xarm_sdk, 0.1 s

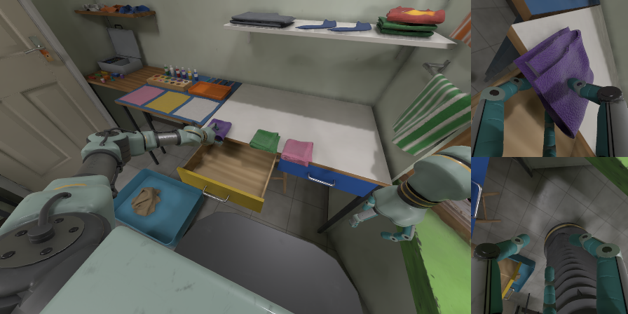R 393 -265 861, 0 0 -100, -100 0 0, 72, tips 0 -44 146, 38 22 147, -38 22 147. L 684 388 740, 79 -1 -61, 61 -1 79, 64, tips 0 41 146, 34 -20 146, -34 -20 146. Base. Head 22 48. Camera 98 30 1321, 62 25 -75, 37 -93 0
right.set_servo_cartesian([393.3, -265.1, 860.5, -179.8, 0.0, -90.2])
right.set_gripper_position(428)
right.move_thumb(0.0, -44.0, 146.2)
right.move_index(37.9, 22.0, 146.7)
right.move_middle(-37.6, 21.8, 146.7)
left.set_servo_cartesian([684.4, 387.8, 740.2, 127.8, -0.2, 89.2])
left.set_gripper_position(385)
left.move_thumb(0.0, 40.9, 146.2)
left.move_index(34.3, -20.0, 146.5)
left.move_middle(-34.4, -19.9, 146.5)
base.move(0.0, 0.0, 0.0)
head.move(21.9, 48.0)

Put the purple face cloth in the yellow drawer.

right.set_servo_cartesian([393.3, -264.8, 860.7, -179.9, 0.0, -90.2])
right.set_gripper_position(430)
right.move_thumb(0.0, -44.2, 146.2)
right.move_index(38.5, 22.3, 146.4)
right.move_middle(-37.6, 21.6, 146.7)
left.set_servo_cartesian([681.4, 387.5, 739.6, 128.0, -0.2, 89.2])
left.set_gripper_position(377)
left.move_thumb(0.0, 38.9, 145.9)
left.move_index(35.1, -20.7, 146.5)
left.move_middle(-35.3, -20.6, 146.5)
base.move(-0.2, 0.0, 0.0)
head.move(21.8, 48.0)
